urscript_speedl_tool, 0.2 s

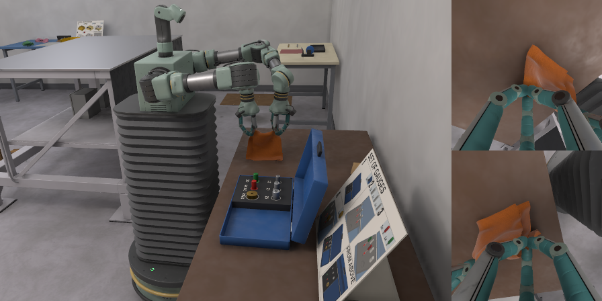R 85 624 1604, 7 100 0, -49 3 87, 0, tips 0 -6 147, 5 5 146, -10 6 147. L 207 623 1602, -7 100 0, -51 -4 -86, 1, tips 0 8 146, 5 -1 147, -11 -5 147. Base. Camera 735, -2 40 92, 100 4 0

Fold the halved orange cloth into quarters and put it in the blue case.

speedl(in_tool([0.035, -0.027, -0.092, -0.03, -0.09, -0.70]), a=5) # right
rq_move(235) # right
set_thumb([0.000, 0.000, 0.000]) # right
set_index([0.000, 0.000, 0.000]) # right
set_middle([0.000, 0.000, 0.000]) # right
speedl(in_tool([-0.059, -0.013, -0.085, -0.08, -0.02, -0.71]), a=5) # left
rq_move(236) # left
set_thumb([0.000, 0.000, 0.000]) # left
set_index([0.000, 0.000, 0.000]) # left
set_middle([0.000, 0.000, 0.000]) # left
set_base([0.000, 0.000, 0.00])
